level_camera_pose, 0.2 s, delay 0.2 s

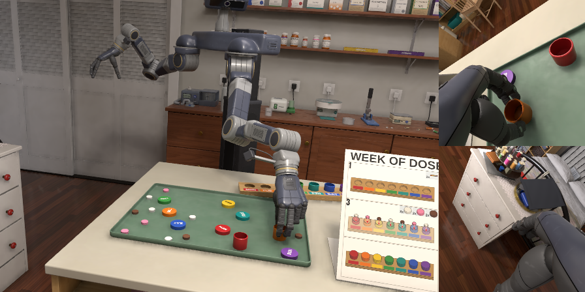R -523 189 1759, 0 100 0, -94 0 -35, 96, tips 15 -12 123, 21 106 124, 4 106 125, -13 107 122, -28 104 102. L 193 456 868, 0 100 0, -7 0 100, 30, tips 15 -23 124, 24 -67 126, 6 -68 125, -10 -40 64, -21 -39 58. Base. Camera 1290, 2 27 96, 100 -7 0
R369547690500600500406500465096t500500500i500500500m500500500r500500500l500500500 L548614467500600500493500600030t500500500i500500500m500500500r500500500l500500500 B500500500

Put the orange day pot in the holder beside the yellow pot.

L548604471500600500493500600015t501488498i499509498m500505499r500500496l501499497
